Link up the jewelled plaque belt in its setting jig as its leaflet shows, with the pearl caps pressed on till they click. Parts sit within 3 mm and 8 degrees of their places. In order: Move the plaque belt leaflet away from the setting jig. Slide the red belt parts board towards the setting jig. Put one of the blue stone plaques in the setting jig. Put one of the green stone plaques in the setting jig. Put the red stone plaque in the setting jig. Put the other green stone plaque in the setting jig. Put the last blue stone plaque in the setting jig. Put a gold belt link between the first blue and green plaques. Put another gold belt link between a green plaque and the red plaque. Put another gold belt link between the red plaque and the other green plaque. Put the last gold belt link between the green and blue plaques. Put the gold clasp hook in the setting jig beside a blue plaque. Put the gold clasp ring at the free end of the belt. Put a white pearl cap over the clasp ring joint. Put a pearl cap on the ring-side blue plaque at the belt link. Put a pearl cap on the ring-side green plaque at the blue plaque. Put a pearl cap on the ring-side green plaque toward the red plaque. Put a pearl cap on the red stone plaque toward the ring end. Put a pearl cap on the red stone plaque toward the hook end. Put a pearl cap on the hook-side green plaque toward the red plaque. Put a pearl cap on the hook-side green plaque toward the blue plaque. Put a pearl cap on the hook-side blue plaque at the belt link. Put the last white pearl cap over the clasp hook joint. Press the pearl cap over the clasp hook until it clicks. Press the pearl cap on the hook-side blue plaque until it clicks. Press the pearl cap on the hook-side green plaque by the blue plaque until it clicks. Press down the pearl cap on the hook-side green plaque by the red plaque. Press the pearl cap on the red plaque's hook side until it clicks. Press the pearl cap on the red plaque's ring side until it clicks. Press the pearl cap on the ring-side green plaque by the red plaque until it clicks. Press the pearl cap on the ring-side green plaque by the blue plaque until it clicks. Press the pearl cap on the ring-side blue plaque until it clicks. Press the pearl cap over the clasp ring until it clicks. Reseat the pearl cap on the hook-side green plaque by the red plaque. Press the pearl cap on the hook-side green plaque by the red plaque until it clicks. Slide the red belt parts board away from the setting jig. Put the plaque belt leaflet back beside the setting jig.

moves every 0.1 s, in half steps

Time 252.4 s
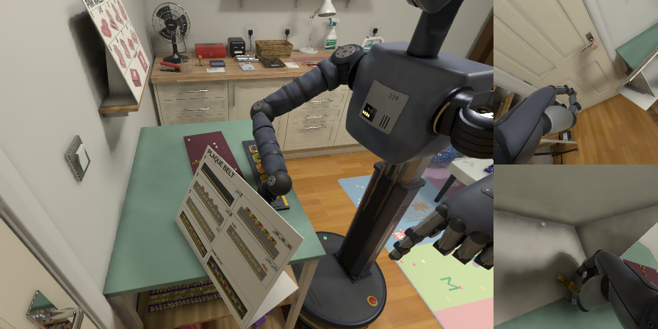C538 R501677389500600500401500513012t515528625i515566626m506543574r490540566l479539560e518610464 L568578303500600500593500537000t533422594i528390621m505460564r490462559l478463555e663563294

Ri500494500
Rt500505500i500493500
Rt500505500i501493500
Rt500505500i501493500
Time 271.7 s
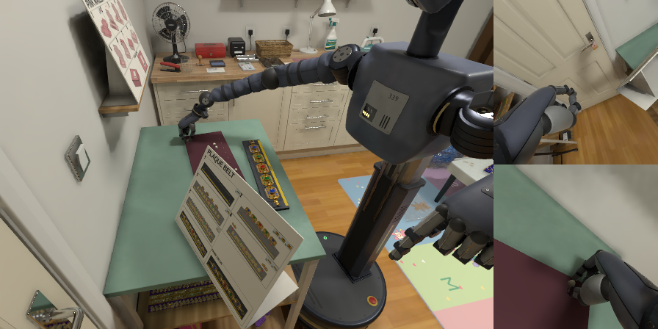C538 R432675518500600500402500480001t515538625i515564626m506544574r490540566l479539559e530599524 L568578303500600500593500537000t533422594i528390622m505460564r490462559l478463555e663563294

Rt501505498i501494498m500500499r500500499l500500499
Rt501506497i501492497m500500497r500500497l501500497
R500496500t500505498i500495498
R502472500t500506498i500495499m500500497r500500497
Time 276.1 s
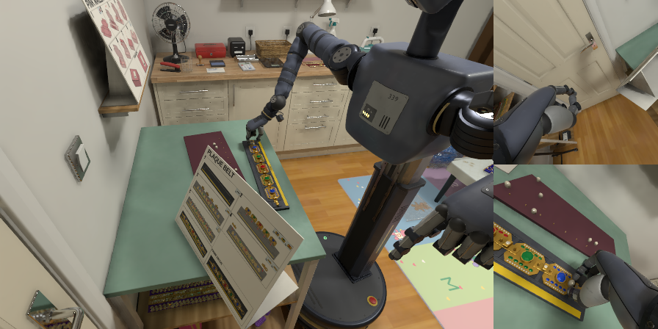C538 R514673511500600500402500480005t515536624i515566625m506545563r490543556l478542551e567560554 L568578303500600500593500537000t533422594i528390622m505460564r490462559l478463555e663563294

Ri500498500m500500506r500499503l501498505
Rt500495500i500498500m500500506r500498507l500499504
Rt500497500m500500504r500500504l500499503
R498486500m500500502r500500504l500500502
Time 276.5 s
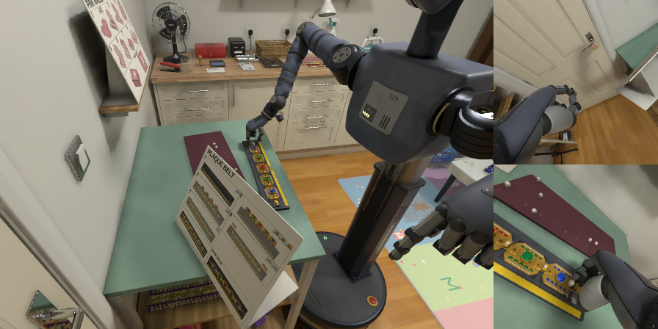C538 R514673511500600500402500480010t515530624i515565625m506544569r490541562l478540555e567560554 L568578303500600500593500537000t533422594i528390622m505460564r490462559l478463555e663563294

R494462501m500500502r500500502
R472454504m500500502r500500502l501500502
R438466506m500500502
R410484508m500500502r500500502l500500502
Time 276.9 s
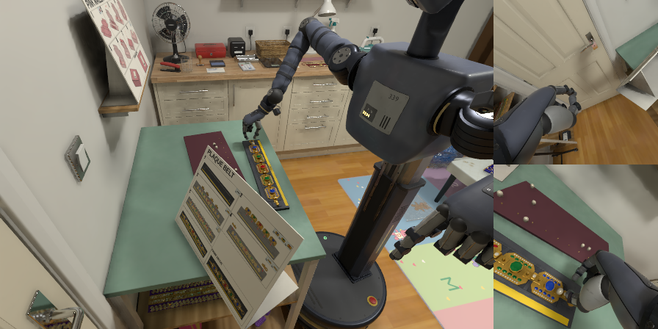C538 R507665512500600501402500480011t515529624i515565625m507544571r490541564l479540558e568556554 L569578303500600500593500537000t533422594i528390621m505460564r490462559l478463555e663563294

R397496509m500500502r500499501l500500502
R394500511r500499501
R396498511m500500502
R398496510
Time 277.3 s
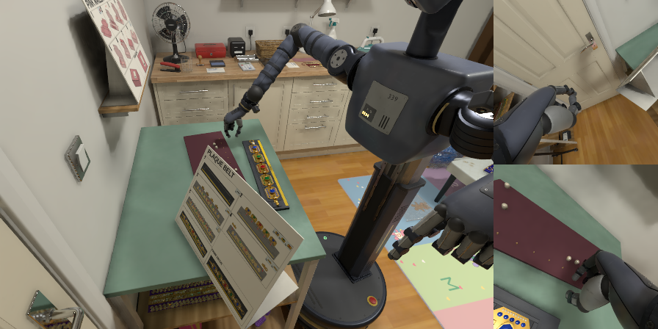C538 R485665514500600500402500480011t515529624i515565625m507544573r490540566l478539559e559563551 L568578303500600500593500537000t533422594i528390622m505460564r490462559l478463555e663563294

R398496510
R410498510
R430500507
R456498504
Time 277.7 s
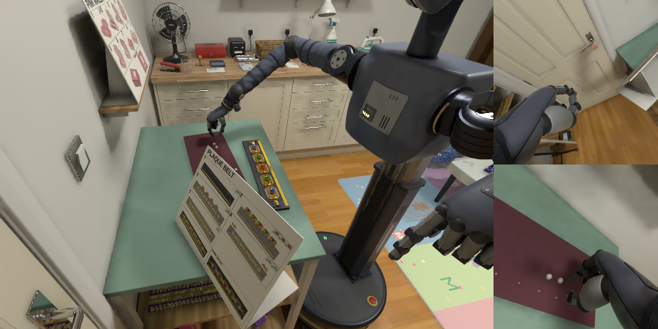C538 R466664515500600500402500480011t515529624i515565625m507544574r490540566l478540560e552574549 L568578303500600500593500537000t533422594i528390622m505460564r490462559l478463555e663563294

R482498502
hold
hold
hold
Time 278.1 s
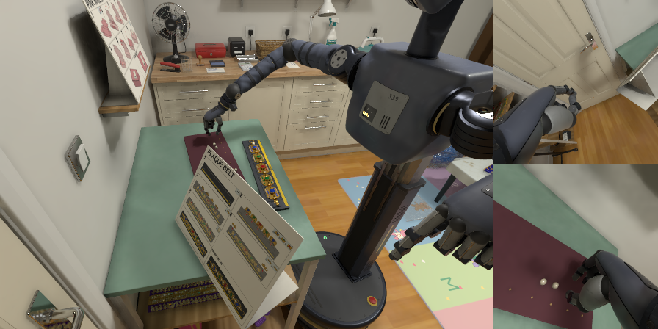C538 R464664516500600500402500480011t515529624i515565625m507544574r490540566l478540560e551576548 L569578303500600500593500537000t533422594i528390622m505460564r490462559l478463555e663563294

R502518489
R504536481
R504542481
R503538485
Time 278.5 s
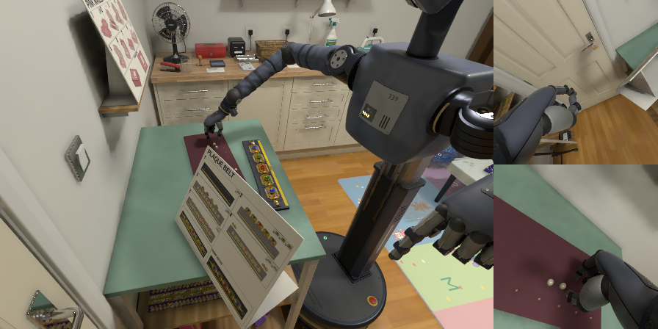C538 R464670513500600500402500480011t515529624i515565625m507544574r490540566l478540560e550580547 L568578303500600500593500537000t533422594i528390621m505460564r490462559l478463555e663563294

R502532491
R501526496
R500514500
hold
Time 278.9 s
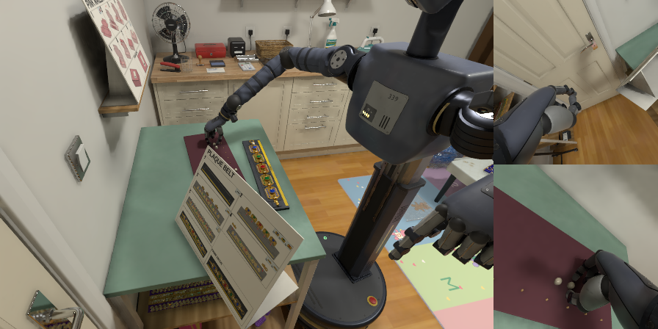C538 R465675511500600500402500480011t515529624i515565625m507544574r490540566l478540560e549583545 L568578303500600500593500537000t533422594i528390622m505460564r490462559l478463555e663563294

Ri500501500
hold
Rt500503500i500497500
Rt500504500i500496500
Ri500496500
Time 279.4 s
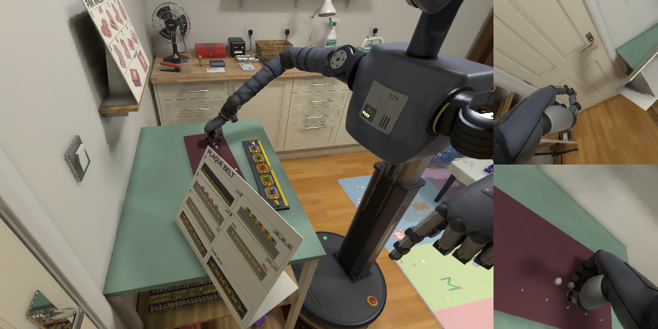C538 R465675512500600500402500480007t515531624i515563625m507544574r490540566l478540560e549583546 L568578303500600500593500537000t533422594i528390622m505460564r490462559l478463555e663563294

Rt500503500i500495500
Rt500503500i501495500
Rt500503500i501495500
Rt500503501i501494500
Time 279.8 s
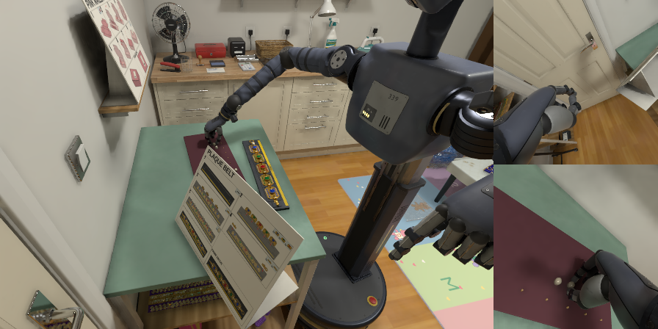C538 R465675512500600500402500480003t515534624i516559626m507544574r490540566l478540560e549583546 L568578303500600500593500537000t533422594i528390621m505460564r490462559l478463555e663563294

Rt500501500i500496499
Rt500505498i501492497m500500498r500500499l501500499
Rt501510496i502489495m500500497r500500497l501500497
R500498500t501511496m500500497
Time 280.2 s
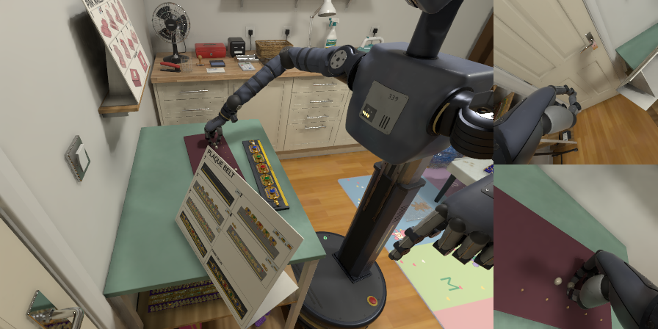C538 R465675512500600500402500480002t515534624i516557625m507544573r490540565l479540558e549583546 L568578303500600500593500537000t533422594i528390622m505460564r490462559l478463555e663563294

R500476500t501508498i501495498m500500497r500500497
R506452499t500504499i500498500m500500497r500500497l500500498
R529446492i500497499m500500497l500500498
R556456483m500500497r500501497l500500498
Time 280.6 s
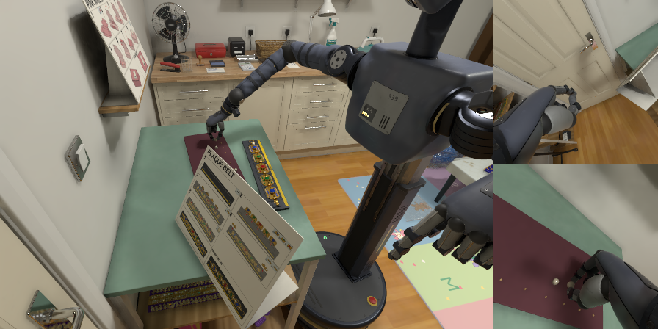C538 R469667510500600501402500480002t515534624i516558625m507544569r490540561l479540555e551577548 L568578303500600500593500537000t533422594i528390621m505460564r490462559l478463555e663563294

R581474478l500501498
R595492475t501505498i501495498m500500498
R601500473t501506498i501494498m500500498r500501499
R601502473t501508498i501493498m500500497r500501498l500501499
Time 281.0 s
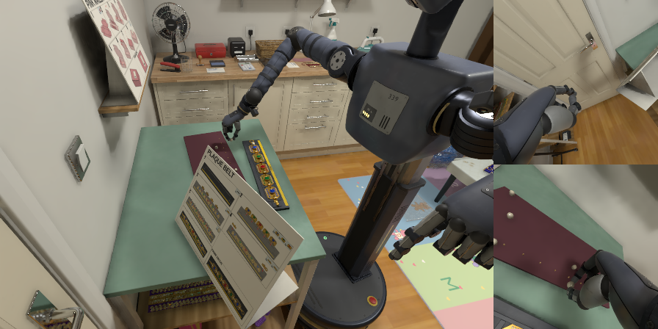C538 R489664505499600501402500480001t516534624i516557625m507544566r490542559l478541553e557565551 L568578303500600500593500537000t533422594i528390621m505460564r490462559l478463555e663563294

R601502473t501509498i501492498l500501498
R598502472t501510497i502491497m500501498r500501498
R595504475i502490497m500501498e520482506
R587510477t500508497i501492497r499501499l500500499e515496505
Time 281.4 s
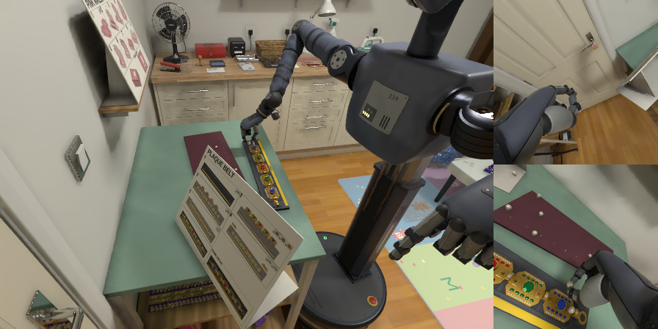C538 R509665500499600501402500480001t516535624i517557625m507545563r490543557l478542552e561559552 L568578303500600500593500537000t533422594i528390621m505460564r490462559l478463555e663563294

R560524483t500504499i500495499
R531536491t500503499i500497499m500499502r500500501l501500501
R510526498r500499502l501499502
Rm500499503
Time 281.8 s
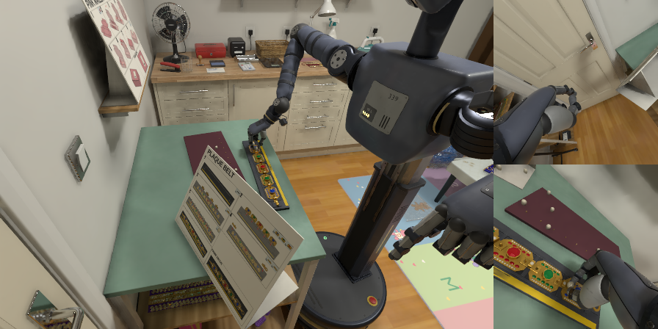C538 R515670498500600500402500480002t515534624i516558625m507544565r490542558l479541553e560562552 L568578303500600500593500537000t533422594i528390621m505460564r490462559l478463555e663563294

Rt501505499i501495499
R500500500
hold
R498502502
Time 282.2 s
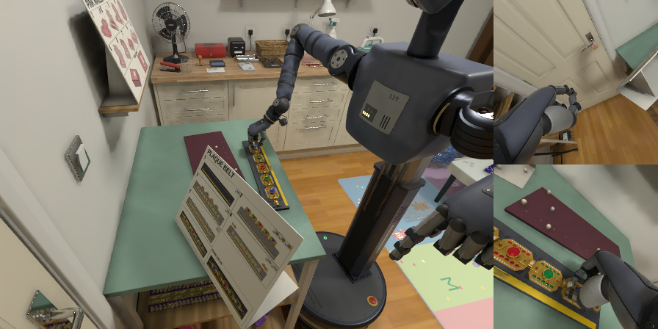C538 R515670498500600500402500480001t516535624i516558626m507544566r490542559l479541553e560562552 L569578303500600500593500537000t533422594i528390622m505460564r490462559l478463555e663563294

R499504504
R500506502
R500506500
R500508500
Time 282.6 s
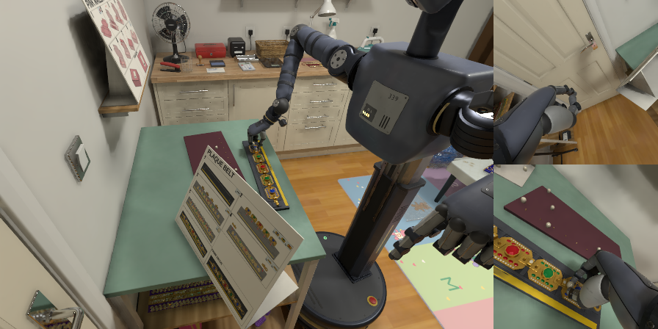C538 R515672498500600500402500480001t516535624i516558626m507544566r490542559l479541553e560563552 L568578303500600500593500537000t533422594i528390621m505460564r490462559l478463555e663563294

R500510500
hold
hold
hold
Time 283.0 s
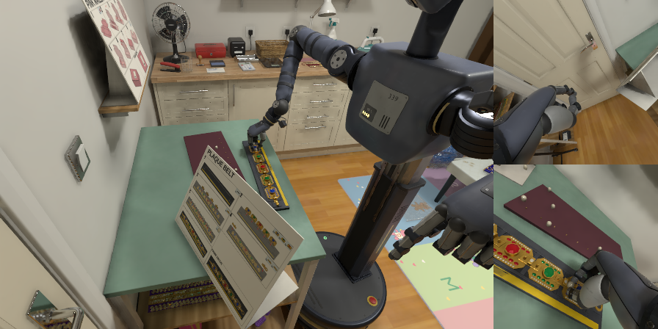C538 R515673498500600500402500480001t516535624i516558626m507544566r490542559l479541553e560564552 L568578303500600500593500537000t533422594i528390622m505460564r490462559l478463555e663563294

Rt500502499i500498499
Rt500499500i500499500
Rt500498500i500501500
Rt500497500i500503500
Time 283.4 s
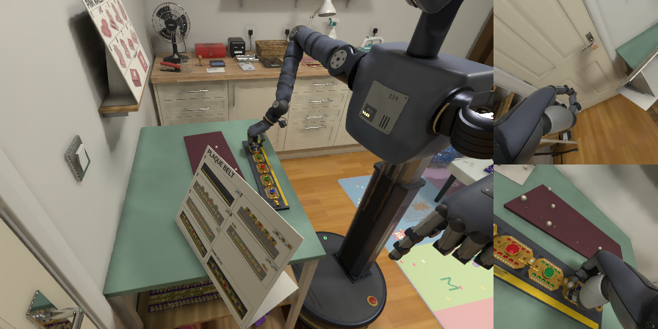C538 R515673498500600500402500480004t515533624i516559626m507544566r490542559l479541553e560564552 L568578303500600500593500537000t533422594i528390621m505460564r490462559l478463555e663563294

Rt500496500i500504500
Rt500495500i499507500m500500502r500500502l500500502
Rt500497500i499505500r500499504
Rr500499505
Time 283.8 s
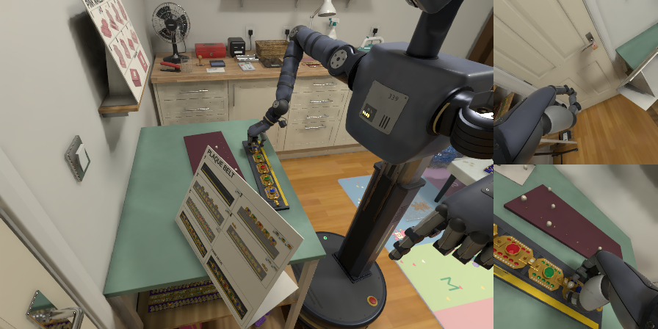C538 R515673498500600500402500480011t515529624i516565626m507544568r490542560l478541555e560564552 L568578303500600500593500537000t533422594i528390621m505460564r490462559l478463555e663563294

Rm499500502r500499504l500500502
Rr500499503
R498486500m500500502r500500502l500500502
R496462501m500500502r500500502
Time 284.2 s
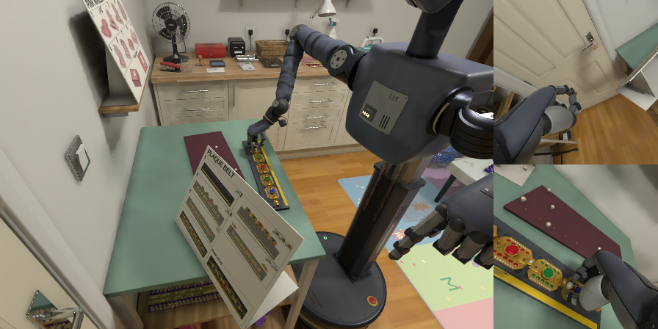C538 R515671498500600500402500480012t515528624i515566626m506544570r490540565l478540557e560563552 L568578303500600500593500537000t533422594i528390622m505460564r490462559l478463555e663563294

R473454506500498500500m500500502l500500502
R439466513498494500500m500500502
R410484520500490500500m500500502
R398494523500488500500m500500502l501499501
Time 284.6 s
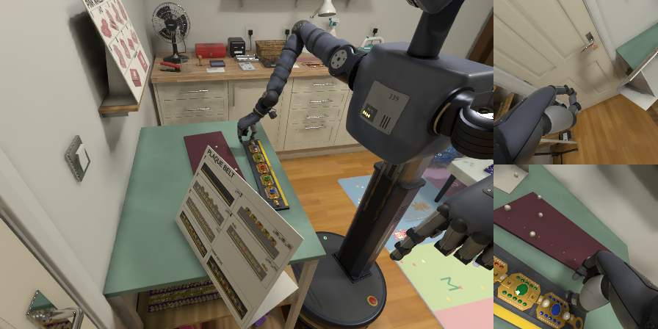C538 R504665501500600500403500476012t515528624i515566626m506544572r490540566l478540558e561559552 L569578302500600500593500537000t533422594i528390621m505460564r490462559l478463555e663563294

R396498521500490500500m500500502
R397498523500490500500
R400498522500490500500
R402498522500490500500
